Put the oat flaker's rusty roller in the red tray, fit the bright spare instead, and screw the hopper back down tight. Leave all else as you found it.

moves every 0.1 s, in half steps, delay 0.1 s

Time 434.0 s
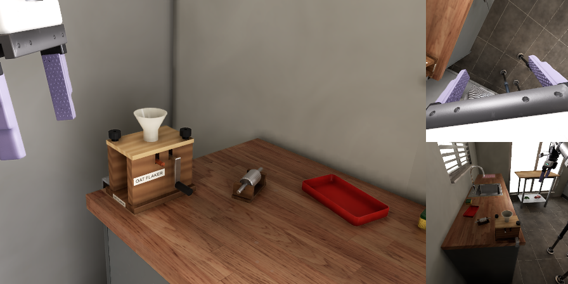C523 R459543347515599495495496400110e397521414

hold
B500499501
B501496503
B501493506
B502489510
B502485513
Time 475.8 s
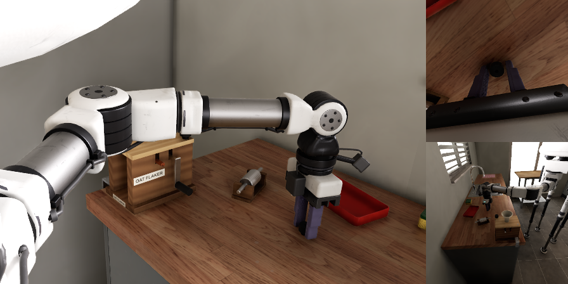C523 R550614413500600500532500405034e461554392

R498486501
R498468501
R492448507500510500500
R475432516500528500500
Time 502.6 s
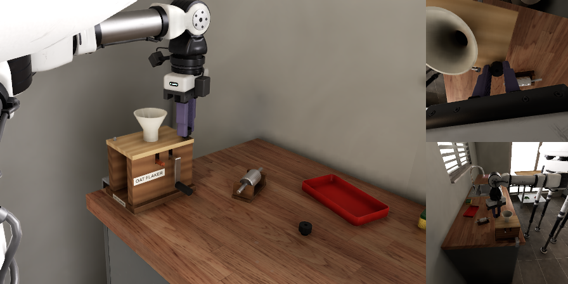C523 R490581452499600501528499596022e429531385

R500500500498412499500
R502500501498446499512e502504501
R502500501499474498500
R502502499499490498500
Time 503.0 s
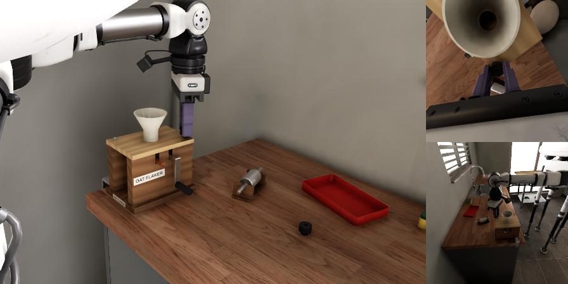C523 R490581452499600501473499596022e430528384

hold
hold
hold
hold
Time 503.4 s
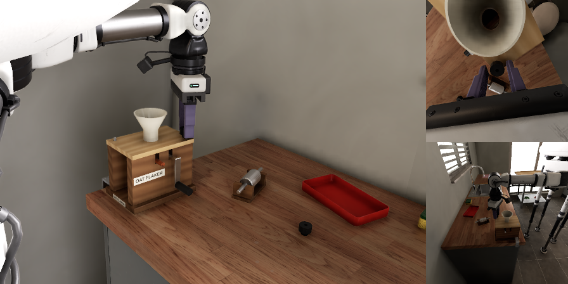C523 R491581452500600500470500596034e429529384

hold
hold
R500500500500546500500
R500500500500594500500
R498500501500616500500
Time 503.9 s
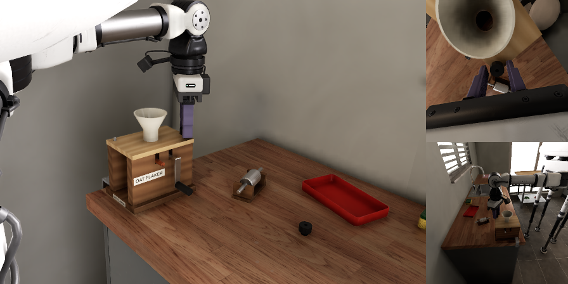C523 R490581452500600500492500600034e429529384

R500500500499616498500
R500500500499616498500
R500500500500616500500
R500500500502616499500
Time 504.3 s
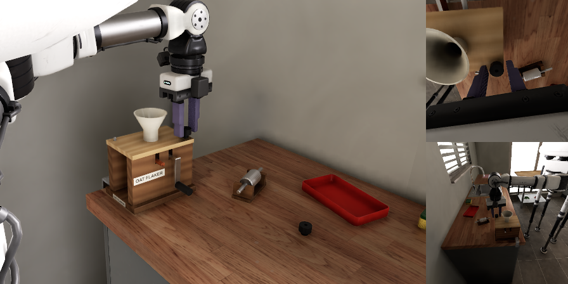C523 R490581452500600500569500573034e429533385

R500500500501618498500
R498500501499618498500
R500500500500616500500
R500500500500616500500
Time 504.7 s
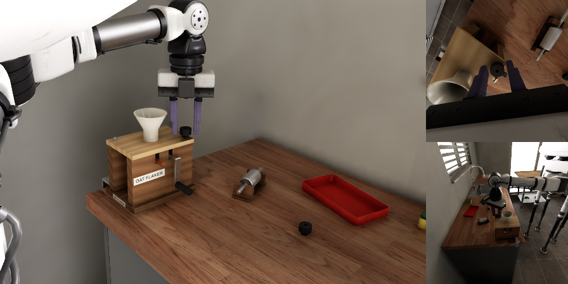C523 R490581452500600500600500497034e428535386

R500500500502616499500
R500500500501618498500
R500500500499618498500
R500500500500616500500
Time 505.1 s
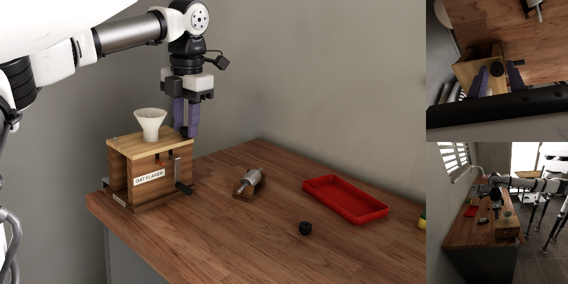C523 R490581452500600500564500423034e428537387

R500500500500616500500
R500500500500616500500
R500500500499612498500
R500502500499584498500
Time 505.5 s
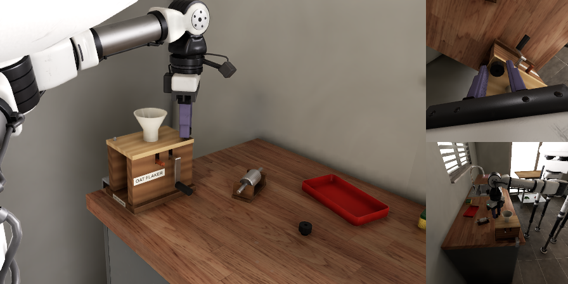C523 R490581452500600500486500401034e428539387

R500502500500552500466
R500500500500526500500
R500498500500510500500
R498500501500502500500
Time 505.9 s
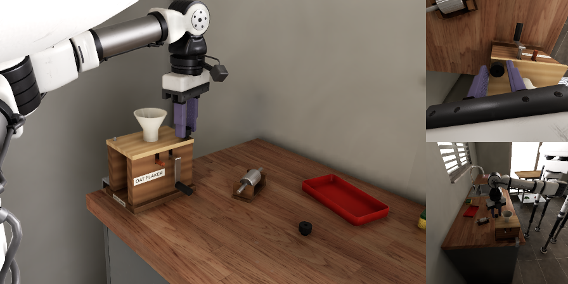C523 R490581452500600500453500412034e428540387

hold
hold
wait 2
R500500500500454500500
R500500500501406502500
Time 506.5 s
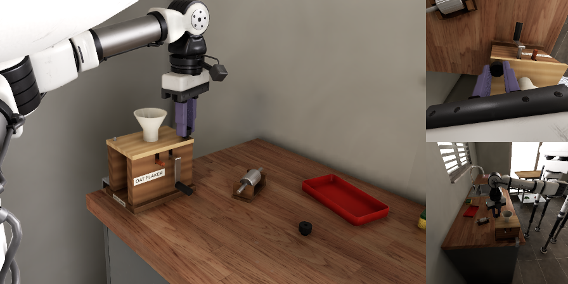C523 R490581452500600500453500412022e428540387

R500500500501384502500
R500500500501384502500
R500498500499384502500
R500498500499384502500
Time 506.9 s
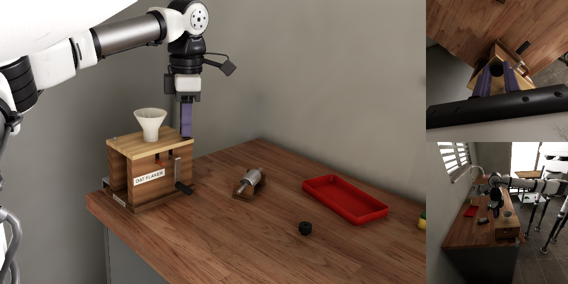C523 R490581452501600500525500403022e428538387

R500498500499382502500
R500498500499382502500
R500498500499384502500
R500496500497384503500
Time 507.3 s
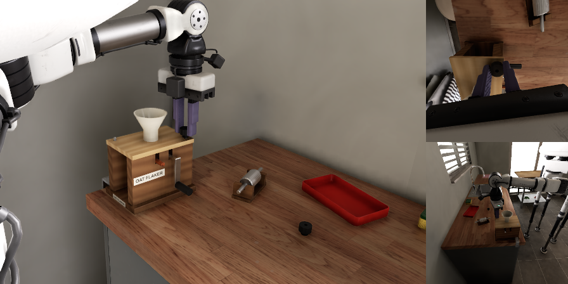C523 R490581452501600501589500454022e428536386

R500496500496384501500
R500496500496384501500e509494502
R500496500496382501500
R500496500496382501500
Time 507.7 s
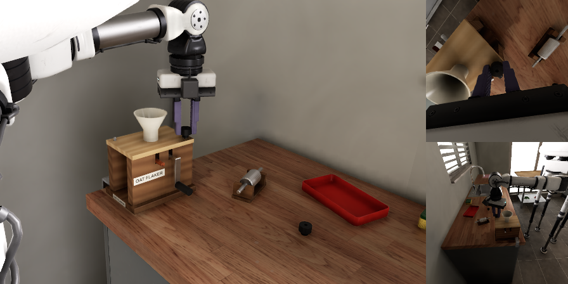C523 R490581452500600501594499535022e428534386

R502494499496384501500
R502494499496384501500
R502494499496384499500
R500494500496388499500
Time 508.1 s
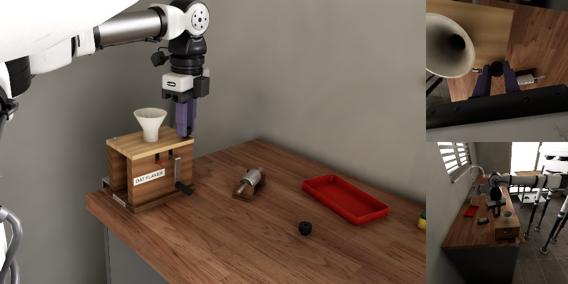C523 R490581452500600501536499593022e428531385

R501500502500414500500
R500500500501446502500
R500500500500474500500
hold
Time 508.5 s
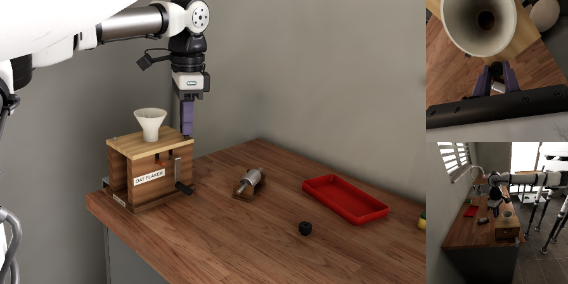C523 R490580452500600500474500597022e430528384

hold
hold
R501482498500502500500
R507466496500510500500
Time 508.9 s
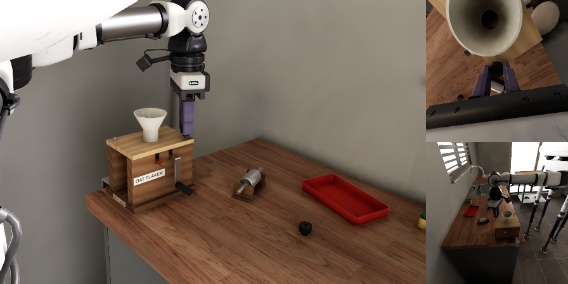C523 R490580452500600500471500596022e430528384

R531470486500544500500
R559490474500582500500
R574506467500606500500
R576514467500612500500
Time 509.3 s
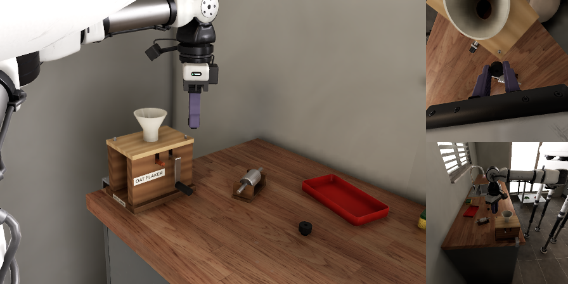C523 R497575449500600500501500600022e433527385

R574522469502612499500
R572532470501612498500
R569542471499612498500
R567546474499612498500
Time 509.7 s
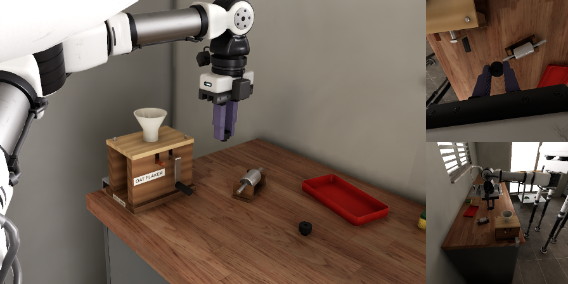C523 R512580442500600500573500568022e440531387

R563550475499612498500
R560554476502612499500
R557558475502612499500
R558560476499614498500
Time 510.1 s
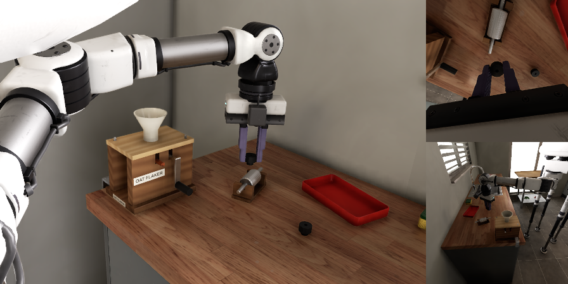C523 R525590436500600500600500494022e447539390

R556562477499612498500
R550562479499604498500
R535562485502574499500
R519558492502540499500
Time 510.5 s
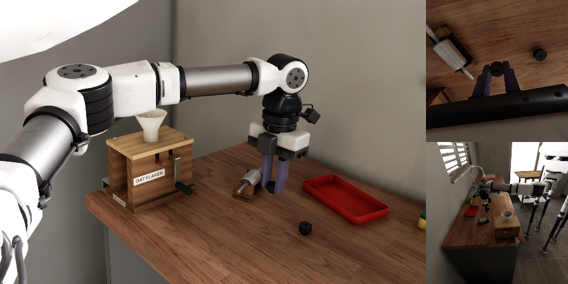C523 R537603431500600500566500425022e455547392

R508546498
R500532500
R500516500500500500500
hold
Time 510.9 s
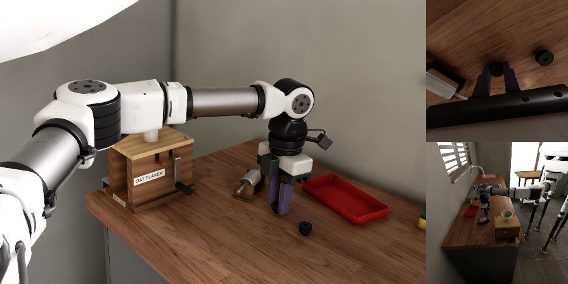C523 R539613430500600500551500414022e457552392

hold
R500506500498500501512
hold
hold
R500502500
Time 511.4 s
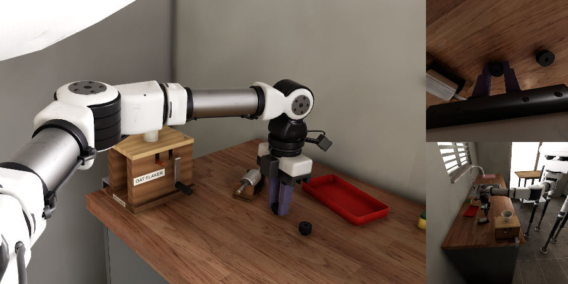C523 R539613430500600500551500414029e457552392

R498486499
R498464499
R486446496505496496519
R466432489516492489500
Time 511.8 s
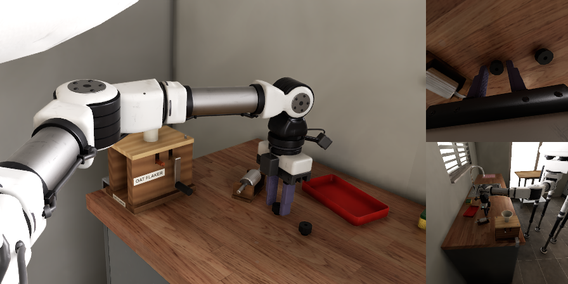C523 R539611430500600500551500414034e456551392

R438430481525486484500e384460489
R417436473533482478500e351466476
R404444472536478473500
R398444474537478470500
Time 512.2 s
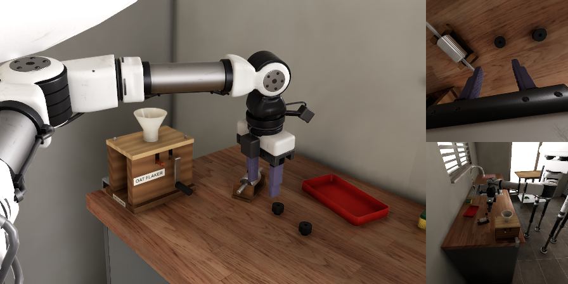C523 R528597426510598516559507419053e435543390

R396444481535478471500
R394446488534480469500
R391450497534480469500
R387454507536480466500e369544397
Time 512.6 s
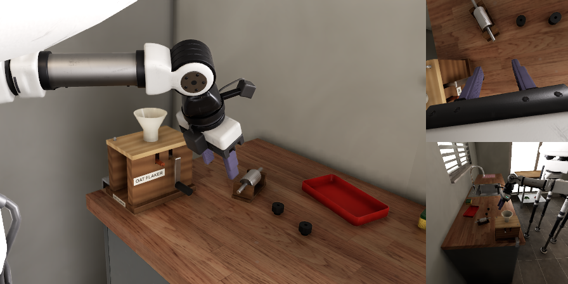C523 R506585422527586544573512432053e402540375

R387458519536482466500e382566391
R384462533536484466500
R391468539532484467500
R402474542529486471500
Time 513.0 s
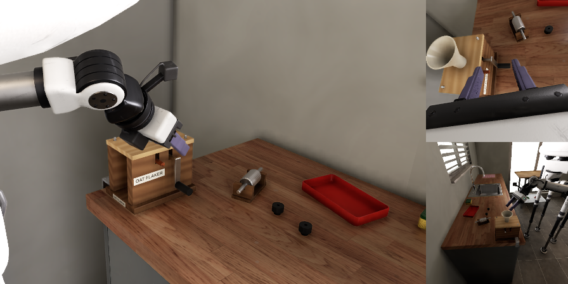C523 R483576426539563567583508445053e377552353

R421480536524490476500
R443486525518494482500
R467492514510496491500
R487498506503498497500
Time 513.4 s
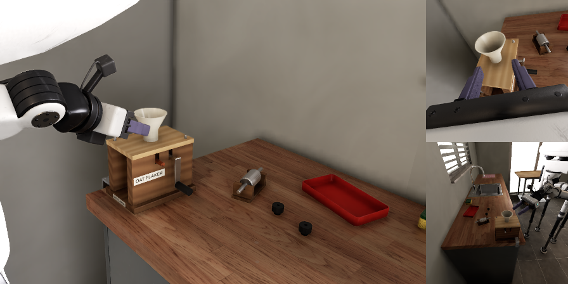C523 R466571433543543579588501452053e368569337

hold
hold
hold
R510510512
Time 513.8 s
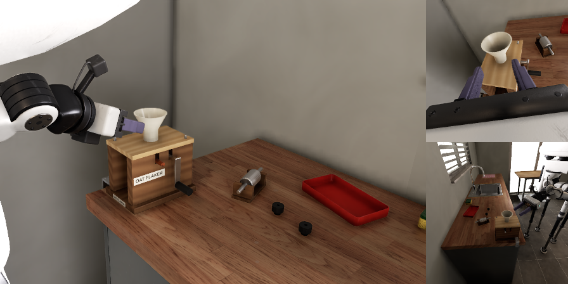C523 R464571434543541580588500453053e368570336

R518522524
R525530536e520518538
R527532542e520516540
R527530540e522516539
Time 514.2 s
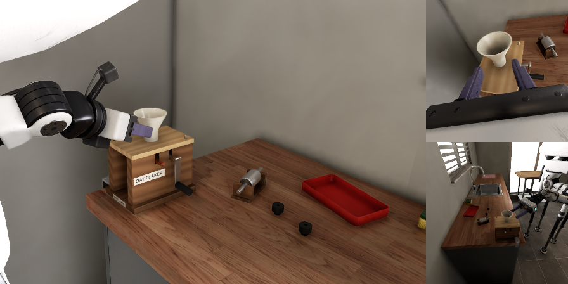C523 R468575439543541580588500453053e370573340

R522526537e520516534
R518520532e519510530
R514514527
R508508514
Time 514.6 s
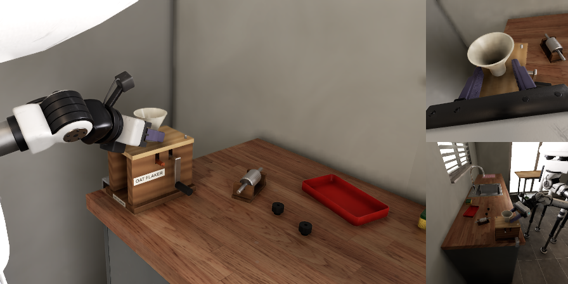C523 R473580447543541580588500453053e375575348

hold
R500500500
R500500500500500500460
R500500500500500500460
R500500500500500500460
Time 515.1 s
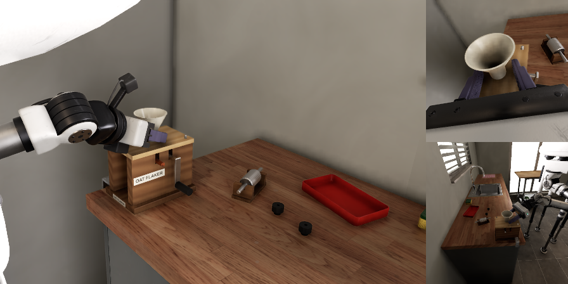C523 R474581448543541580588500453053e376576350

R498500501500500500460
R500500500500500500466
R500500500
hold
hold
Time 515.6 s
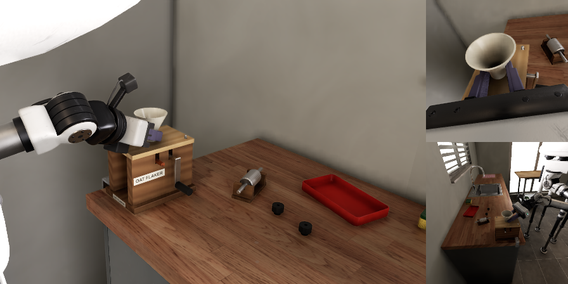C523 R474581448543541580588500453030e376576350

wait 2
R500484500
R499468498
R504456484500506500500
R506458465502512499500
